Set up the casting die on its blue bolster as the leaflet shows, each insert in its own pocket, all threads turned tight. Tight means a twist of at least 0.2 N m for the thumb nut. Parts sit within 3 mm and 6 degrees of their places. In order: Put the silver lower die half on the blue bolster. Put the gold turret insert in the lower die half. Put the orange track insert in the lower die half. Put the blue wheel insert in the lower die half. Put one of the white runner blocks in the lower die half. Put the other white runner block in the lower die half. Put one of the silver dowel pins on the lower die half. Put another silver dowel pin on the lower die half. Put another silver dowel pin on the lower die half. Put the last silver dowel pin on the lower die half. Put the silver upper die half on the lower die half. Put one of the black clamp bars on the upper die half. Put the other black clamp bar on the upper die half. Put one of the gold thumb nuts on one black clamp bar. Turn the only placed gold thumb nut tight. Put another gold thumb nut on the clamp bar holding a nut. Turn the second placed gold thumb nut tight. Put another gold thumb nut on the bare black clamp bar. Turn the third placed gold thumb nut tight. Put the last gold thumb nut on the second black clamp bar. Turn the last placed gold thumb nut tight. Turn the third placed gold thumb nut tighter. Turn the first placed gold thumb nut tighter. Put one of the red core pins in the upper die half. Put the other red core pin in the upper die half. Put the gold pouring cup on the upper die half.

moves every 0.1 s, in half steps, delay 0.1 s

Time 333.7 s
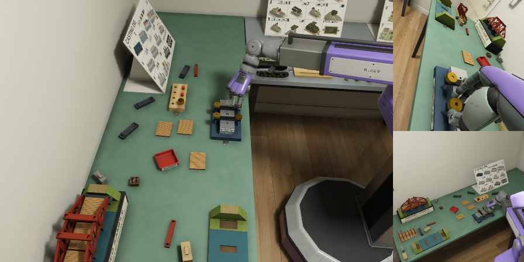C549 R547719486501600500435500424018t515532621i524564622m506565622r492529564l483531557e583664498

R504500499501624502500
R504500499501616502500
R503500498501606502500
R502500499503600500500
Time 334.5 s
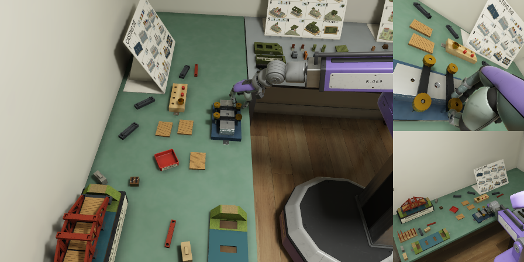C549 R547719485500600499420501560017t514532621i524564622m506566622r492529564l483531557e595663466

R497498500503624500500
R498498501504626499500
R498500501503626498500
R498500501502624499500
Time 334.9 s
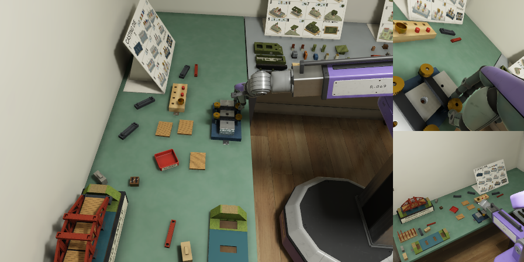C549 R546719485499600500488500599018t514532621i524564622m506565622r492529564l483531557e578664455

R498498501499626498500
R498498501499624498500t503512496i499495499m499490496
R500500503500624497500
R502498503500616497500
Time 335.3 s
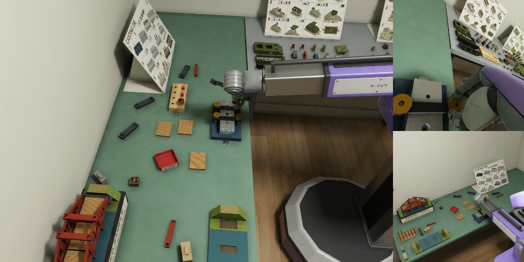C549 R546719485499600500566500575018t514532621i524564622m506565622r492529564l483531557e555665458

R502498503499578498500
R501498502499536498500
R501498502
hold
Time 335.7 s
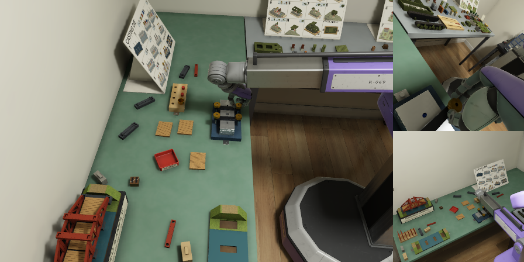C549 R546720486500600501595500530017t515532621i524564622m506565622r492529564l483531557e545665468

hold
R504500502500496500500t501506498i500497499m500495498r500500499
R504500502498492501500t500501500i500501500m500501500r500500499
R504500502498490501500t500499500r499500500
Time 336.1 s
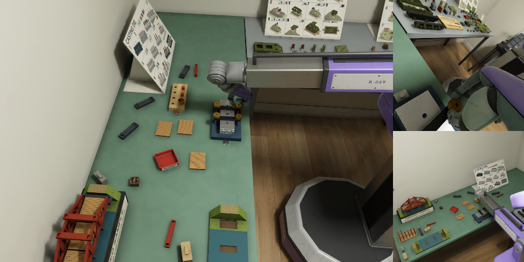C549 R546720486500600501595499530018t515531622i524564622m506565622r492529564l483531557e545665469

R503500500500482500500r499500500
R502500499500448500500i500502500m500501500r500500499
R500498497500408500500t500500499m500502500r500500499
R502498499500384500500t500498499i500503500m500503500
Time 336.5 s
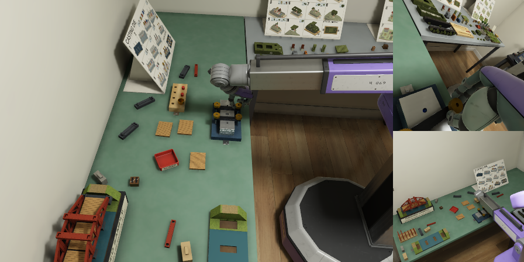C549 R546720486500600500585500553022t516529622i524565622m506566622r492528564l483531557e547665465

R502498499501376502500t500498500
R503498500501374502500t500497500i500501500r500500501l500500502
R504498499501374502500t500497501i500501501r500500505l500500506
R504498499501376502500i500502501m501501501r499501509l500499507
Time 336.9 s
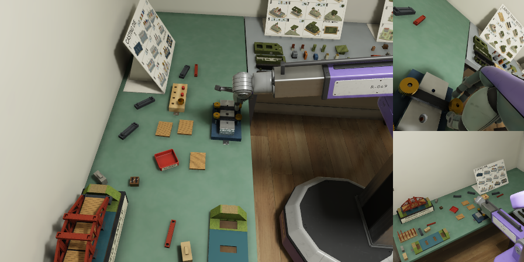C549 R546720486500600499529500596026t515527621i524568622m506569622r492528565l483531557e566665455

R504496499501376502500l500501507
R504496499500376503500l500501504
R504498502500380503500m500501500r500501503l500501503
R504498502500388503500r500501503l500501502
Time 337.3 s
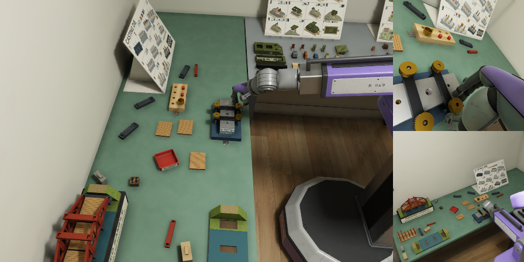C549 R546720485502600500440501580030t515525622i524570623m507570623r491529574l482531565e587664459

R502498503500396503500r500501503l500501502
R502496503500398503500l500501502
R501496504498398504500i500501500r500501502l500501504
R499496506497396502500
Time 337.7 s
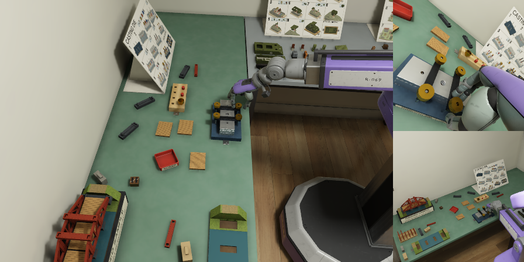C549 R547720485502600501402501521030t515525622i524570623m506570623r491531577l482532567e596664472

R498498504497390502500l500500502
R500498503497380502500l500500501
R500498503496376501500l500500501
R500496503497376500500
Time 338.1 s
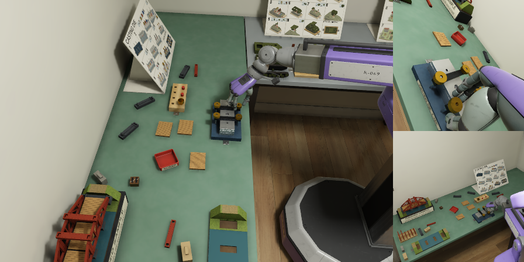C549 R547720486500600502415501448031t515525622i524570623m506570623r492531578l482532570e592664489

R498496501497376500500
R498498501497376500500
R498498501498376497500
R498498501499374496500
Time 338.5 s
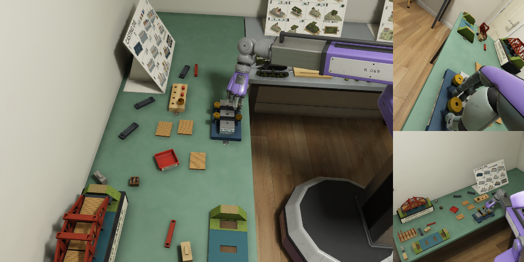C549 R546720486499600501481501402031t515525622i524571623m506570623r492531578l482532570e573665501

R499498498499374496500
R502498496498384497500
R502496496498422497500
hold
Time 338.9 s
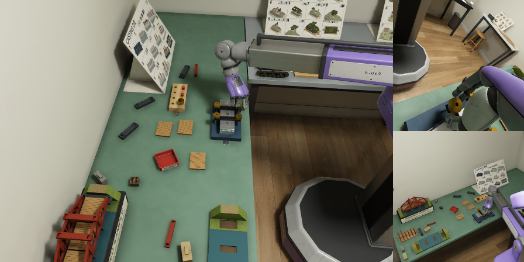C549 R546720486499600500557500418031t515525622i524571623m506570623r492531578l482532570e552665498

R500496500502492499500
R501498502
R503498500500500500500
R503500500500502500500t500504500i500494500m500497500
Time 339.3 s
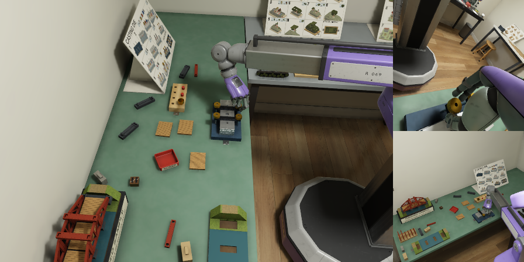C549 R546720486500600501563501423031t515525622i524571623m506570623r492531578l482532570e549665495

R503500500500506500500t500505500i500492500m500495500
R503498500500510500500t500505500
R503498500500510500500t500505500m500495500
R502498499500510500500t500504499i500497500m500499500
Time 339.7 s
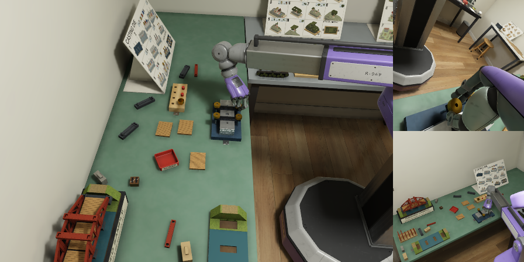C549 R546720485500600500560500420022t515528622i524564623m506566623r492531578l482532570e550665496

R502498499500510500500t501512496i499493499m500496498r500499497l501500498
R501498502500534500500t503519493i498489498m500493497r500499496l501499496
R501498504500574500500t503521491i498489497m499492496r500499496l502499496
R501498504498606501500t504522492i498487497m499491497r500499496l502499496
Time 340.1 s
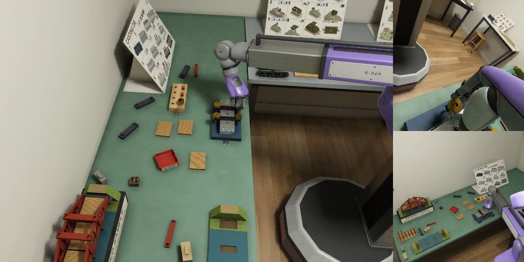C549 R546720486501600501545500411018t514530622i524563623m506563622r492531576l482532567e552665498

R502498503500620503500t504520493r500499496l501499496
R503498500500624503500i498485496r500499496l501499496
R503498500501626502500r500499496l501499496
R503498500501624502500t504518493i498487497m500493497r500499496l501500496
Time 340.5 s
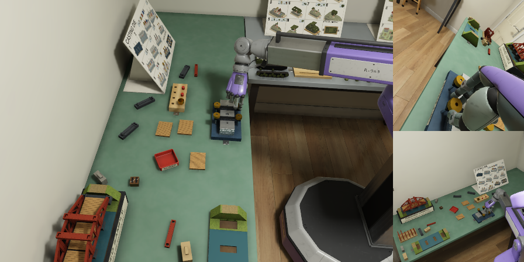C549 R546720486501600500468501405017t514531622i524563623m506563622r492529572l484530562e570665502

R503498500501624502500t504517494i498488497r500499496
R503498500501624502500t504516494m500494498r500499496
R503498500502624503500i497490497m500495498r500499496l500500498
R504498499502618503500t504515495r500500496
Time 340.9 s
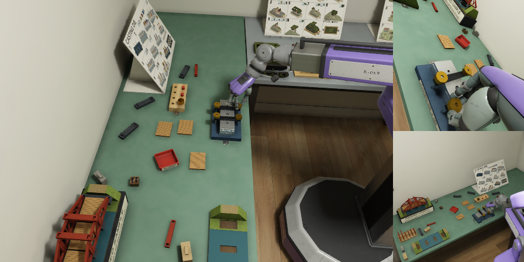C549 R546720486502600500413501451017t514531622i525563623m506563622r492528568l484530559e590664492

R504498499502612503500l500501499
R503498498501606502500
R502498499503602500500t503516495r500501497
R502498499503602500500t503516494i498488497m500494498
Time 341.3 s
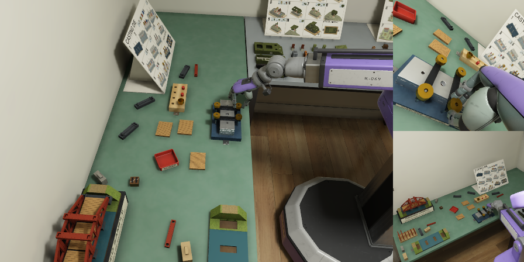C549 R546720486501600499406501534017t515531622i524563623m506563622r492528565l483531557e597664474

R502498499503608500500
R500498500504616499500
R500498500504622499500t504516494
R500498500504624499500
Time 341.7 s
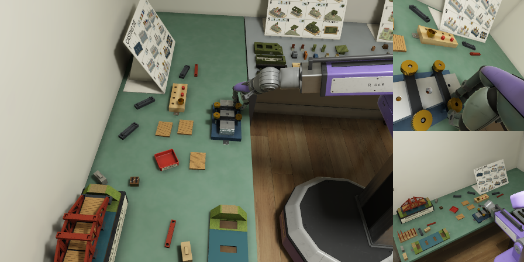C549 R546720485500600498444501583017t515531622i524564623m506563622r492529564l483531556e589664460

R498498501502624499500
R498498501500624497500
R498498501500624497500t503518494i498487497
R498498501500624497500
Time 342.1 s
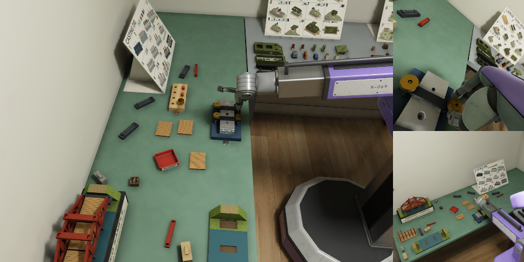C549 R546720485499600499533501594017t515531622i523563623m506563622r492529564l483531556e568665455

R500498503500624497500
R502498503500622497500t504517494i499488497
R502498503500590497500i499489497m500495498
R502498503498546497500t505516494
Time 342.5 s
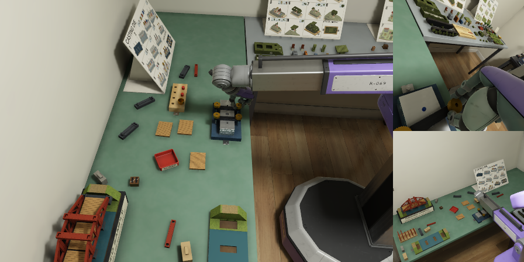C549 R546720486499600501592500540017t514530622i524562623m506562622r492529564l483531556e549665464

Rt505516495i498491498
R501498502499502498500t505515495m500496499
Rm500497499
R501498502500500500500
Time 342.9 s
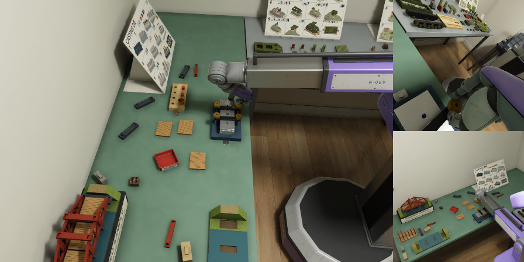C549 R546720486500600500596500530017t514529622i524562623m506562622r492529564l483531556e545666469

Rt504510497i499494499m500498499
R501498502500496500500t501502500i500499500m500499500r500500499l500500501
R501498502500492500500t500499500i500501500m500501500r500500501l500500499
R501498502500490500500r499500500l501500500
R501498502500476500500t500499500i500501500m500501500r500500499l501500500
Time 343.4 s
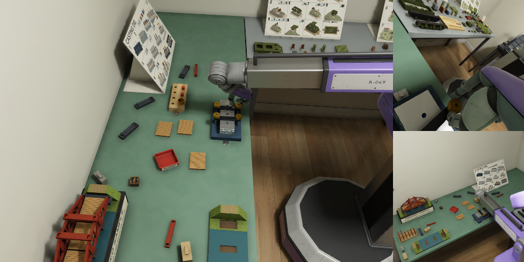C549 R546720486500600500594500533020t514528622i524563623m506563623r492529565l483531556e545665468

R500498500500438500500i500501500m500501500r500500499
R499498498500402500500t500497500i500504500m500504500
R500498497500382500500t501496500i500509500m500507500r500500503l499500502
R502498499501376502500t501497500i500506500m500507500r499501506l499500509
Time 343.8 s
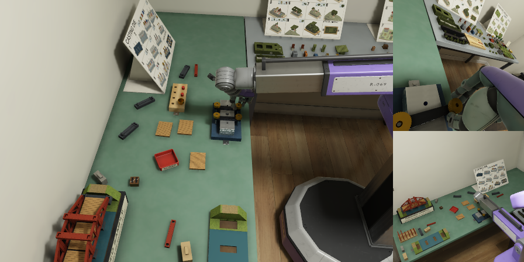C549 R546720486501600500570500571025t514526622i524566623m506567623r492529565l484531556e551665461

R504498499501376502500t501499500m500504500l500499509
R504498499501376502500m501500500l500501507
R504498499501376502500r500501503l500500503
R504498499500374503500m500499500r500501503l500500502
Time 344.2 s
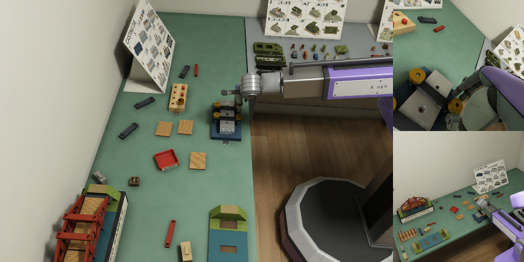C549 R546720485501600500494500600032t515524622i524571623m506571623r492530572l482531564e572665455

R506498501500376503500r500501503l500501502
R504498502498382501500r500501503l500501502
R504498502498390501500r500501503l500501502
R502498503498396504500r500500503l500501505
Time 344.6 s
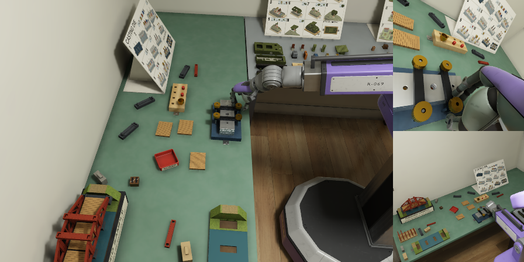C549 R547720485502600500423502564031t515524622i524571623m506571623r492531576l482532566e592664463

R501498504498400504500
R501496504498398504500
R501496504497394502500
R500496503497388502500
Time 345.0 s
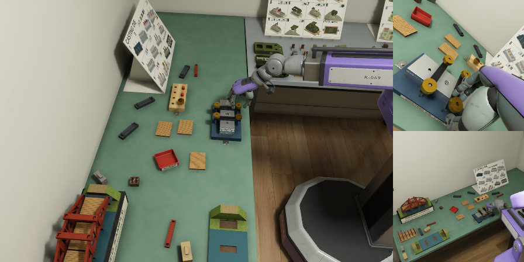C549 R547720486501600501400501500031t515524622i524571623m506571623r492531578l482532570e597664477

R498498504497380502500
R498498501496376501500
R500498503497376500500
R498498501497376500500
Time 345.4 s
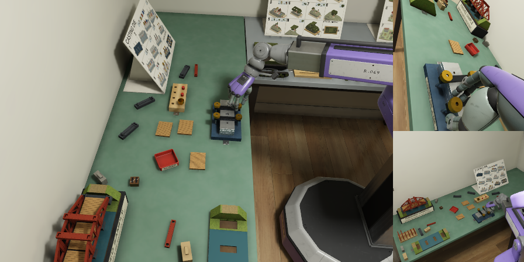C549 R547720486500600501430501428031t515524622i524571623m506571623r492531579l482532570e587664494

R500498503497374500500
R498498501498376497500
R500498500498378497500
R500498497499376496500
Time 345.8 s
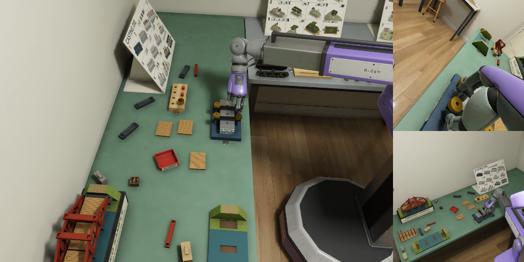C549 R546720486499600501506501400031t515524622i524571623m506571623r492531579l482532570e566665502

R502496496499388496500
R500496497499430496500
R502496499
hold
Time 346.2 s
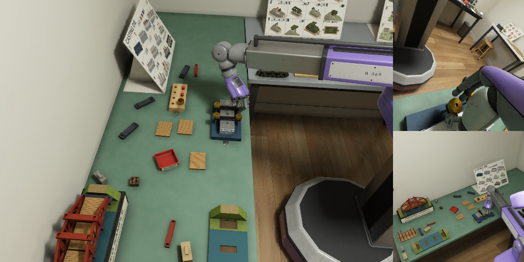C549 R546720486500600500563500422031t515524622i524571623m506571623r492531579l482532570e550665496

R503498500500500500500
hold
Rt500502500i499498500
R500498500500504500500t500505500i499494500m500496500
R502498499500506500500t500506500i500493500
R502498499500510500500t500505499i500493499m500496500
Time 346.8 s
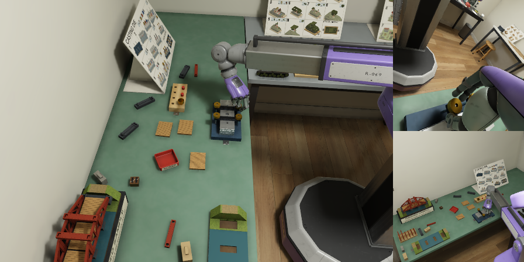C549 R546720485500600500563500422030t515525622i524570623m506571623r492531579l482532570e549665496

R503498500500510500500t500505499m500496500
R501498502500510500500t501500500i500499500m500496500
R501498502498512501500t501505499i499497500m500499500r500500499
R501498502500540503500t502513496i499493499m500496498r500499496l501499497
